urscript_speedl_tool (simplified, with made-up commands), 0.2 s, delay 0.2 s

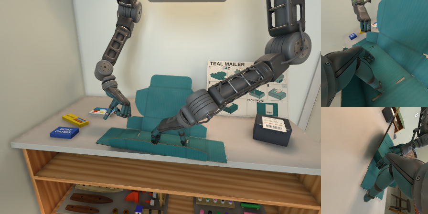R -179 342 715, -20 93 -30, 96 12 -27, 71, tips 15 -12 123, 16 105 124, 6 44 74, -10 41 66. L 45 368 593, 7 97 22, 92 2 -39, 92, tips 15 7 125, 21 -100 126, 4 -101 125, -13 -100 122. Base. Camera 387, 1 36 93, 100 -2 0

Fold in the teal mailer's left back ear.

right: speedl(in_tool([-0.003, 0.143, -0.005, 0.03, 1.05, -0.10]), a=5)
right: rq_move(66)
right: set_thumb([0.000, 0.000, 0.000])
right: set_index([0.000, 0.000, 0.000])
right: set_middle([0.000, 0.000, 0.000])
right: set_ring([0.000, 0.000, 0.000])
left: speedl(in_tool([0.000, 0.000, 0.000, 0.00, 0.00, 0.00]), a=5)
left: rq_move(9)
left: set_thumb([0.000, 0.000, 0.000])
left: set_index([0.000, 0.000, 0.000])
left: set_middle([0.002, 0.002, -0.006])
left: set_ring([0.000, 0.000, 0.000])
set_base([0.000, 0.000, 0.00])
